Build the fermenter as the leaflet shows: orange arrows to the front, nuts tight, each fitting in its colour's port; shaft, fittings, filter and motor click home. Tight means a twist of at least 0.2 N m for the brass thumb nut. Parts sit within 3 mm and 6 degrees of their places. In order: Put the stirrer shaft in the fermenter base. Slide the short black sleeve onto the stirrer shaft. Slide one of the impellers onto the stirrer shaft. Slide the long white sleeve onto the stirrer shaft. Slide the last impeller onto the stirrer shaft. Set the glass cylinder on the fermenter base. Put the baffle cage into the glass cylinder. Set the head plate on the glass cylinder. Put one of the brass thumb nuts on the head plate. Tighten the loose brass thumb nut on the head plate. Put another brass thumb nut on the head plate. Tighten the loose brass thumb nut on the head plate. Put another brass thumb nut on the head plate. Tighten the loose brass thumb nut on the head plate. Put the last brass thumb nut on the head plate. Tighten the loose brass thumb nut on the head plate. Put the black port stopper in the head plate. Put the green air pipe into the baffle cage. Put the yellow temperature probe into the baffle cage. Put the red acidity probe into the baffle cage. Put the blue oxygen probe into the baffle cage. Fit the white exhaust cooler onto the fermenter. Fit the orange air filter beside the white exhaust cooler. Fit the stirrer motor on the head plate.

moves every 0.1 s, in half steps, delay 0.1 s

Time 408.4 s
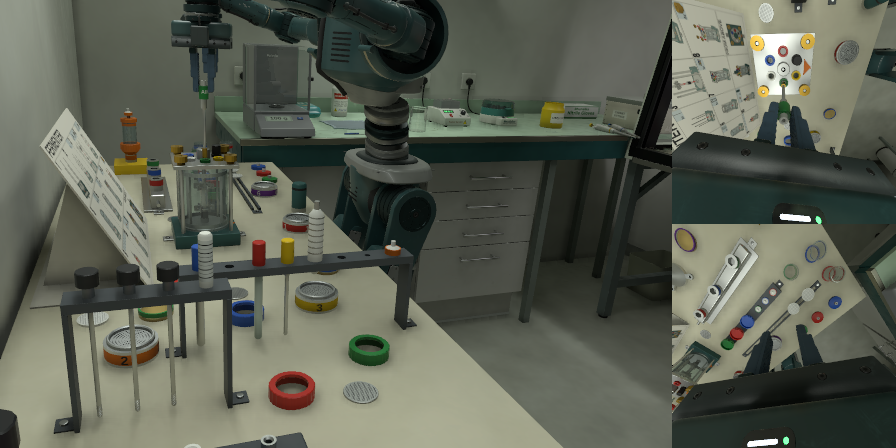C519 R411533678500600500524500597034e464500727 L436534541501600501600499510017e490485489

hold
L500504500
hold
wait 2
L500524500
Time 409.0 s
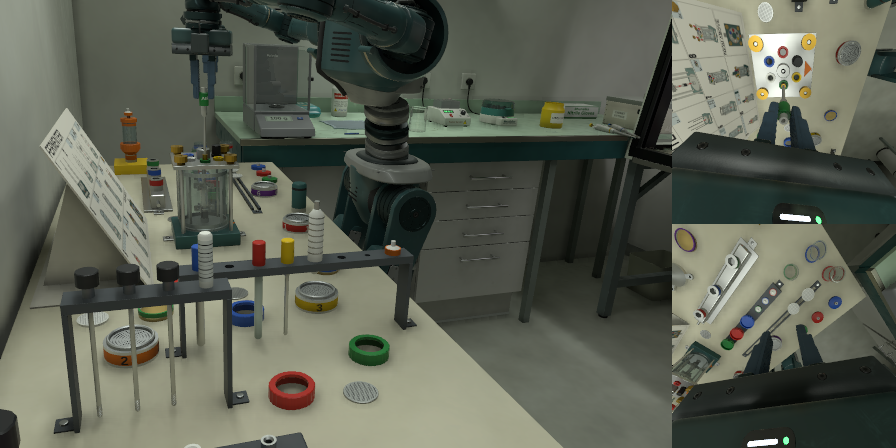C519 R411533678500600500524500597034e464500727 L436536541501600501600499510017e490486489

L500552500
L502568501
L500570500
L500572500e496526500
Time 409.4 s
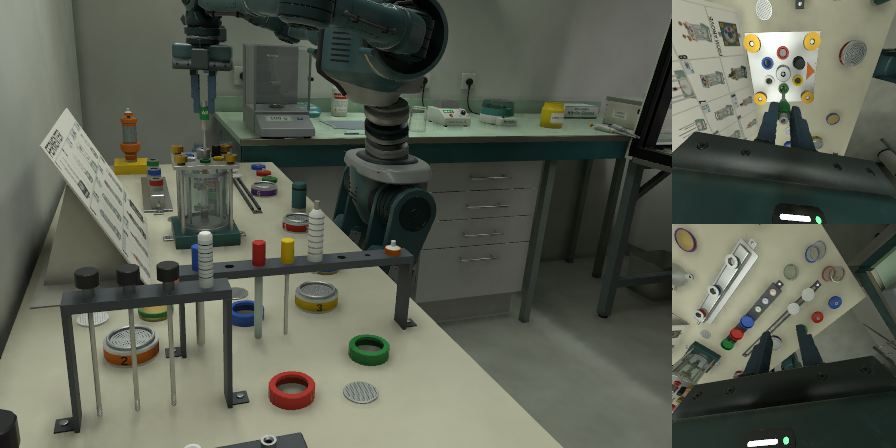C519 R411533678500600500524500597034e464500727 L436547541501600501600499510017e489492488

L500570500502500501500
L501556503
L500542500
L499522502
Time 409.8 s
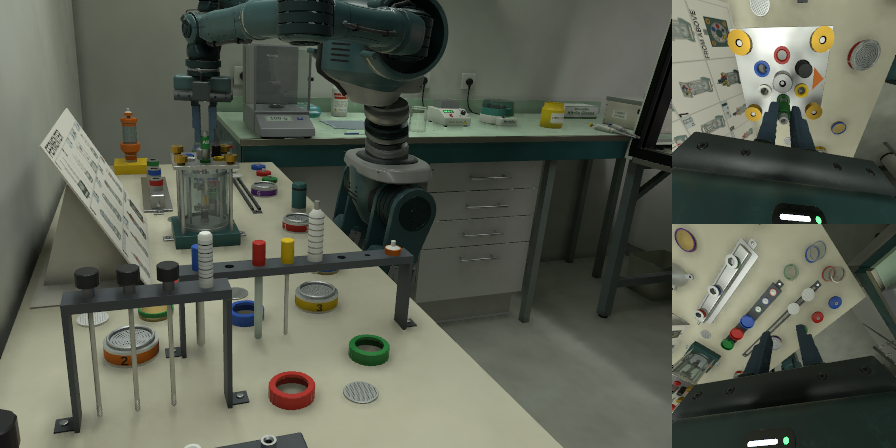C519 R411533678500600500524500597034e464499727 L436560541500600501600500510018e488497488

hold
hold
hold
L500510500
L500522500
